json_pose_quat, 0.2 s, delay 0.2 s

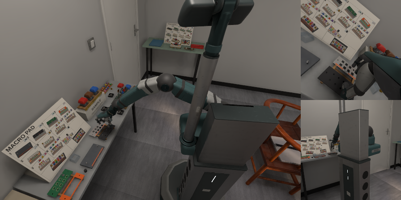R 119 717 832, -11 5 -99, 26 96 2, 37, tips 16 11 112, 15 83 114, 6 44 74. Base. Camera -564 331 1691, 75 7 -65, 9 -100 1
{"arm": {"position": [0.119, 0.717, 0.832], "rotation": [0.059, -0.133, -0.989, -0.016], "gripper": 0.037, "thumb": [0.016, 0.011, 0.112], "index": [0.015, 0.083, 0.114], "middle": [0.006, 0.044, 0.074]}, "base": [0.000, 0.000, 0.000]}

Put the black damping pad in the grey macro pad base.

{"arm": {"position": [0.118, 0.715, 0.821]}, "base": [0.000, 0.000, -0.001]}
